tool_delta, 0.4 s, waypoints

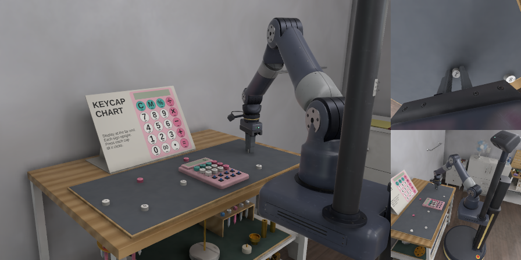R 232 449 1376, 0 100 0, -33 0 94, 21. Base. Camera 474, 0 26 97, 100 -1 0

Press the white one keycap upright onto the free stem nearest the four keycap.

R500500493500500500479
